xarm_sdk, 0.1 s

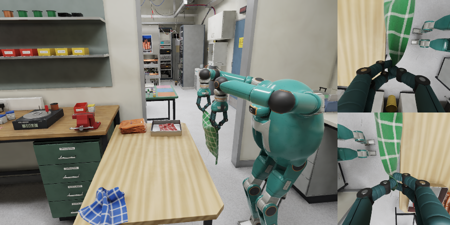R 455 -148 270, 0 0 -100, 100 1 0, 0, tips 0 -2 141, 12 6 145, -12 6 144. L 453 126 257, 0 0 -100, -100 -1 0, 0, tips 0 0 140, 12 -8 145, -12 1 142. Base. Camera 831 1055 668, -11 -94 -32, -99 12 -2
right.set_servo_cartesian([455.3, -147.8, 269.5, 179.9, -0.3, 90.5])
right.set_gripper_position(0)
right.move_thumb(0.0, -1.9, 140.8)
right.move_index(11.5, 6.0, 145.1)
right.move_middle(-11.5, 5.7, 144.4)
left.set_servo_cartesian([452.8, 126.4, 256.7, 179.8, -0.2, -89.7])
left.set_gripper_position(0)
left.move_thumb(0.0, 0.3, 140.0)
left.move_index(11.5, -8.1, 145.2)
left.move_middle(-11.5, 1.3, 141.7)
base.move(0.0, 0.0, 0.0)

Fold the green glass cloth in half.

right.set_servo_cartesian([452.2, -147.8, 243.5, 180.0, -0.3, 90.5])
right.move_thumb(0.0, 18.2, 127.6)
right.move_index(11.5, -13.8, 134.1)
right.move_middle(-11.5, -13.2, 134.4)
left.set_servo_cartesian([449.8, 126.4, 228.7, 179.7, -0.3, -89.7])
left.move_thumb(0.0, -17.0, 128.4)
left.move_index(11.5, 13.6, 133.5)
left.move_middle(-11.5, 13.6, 134.7)
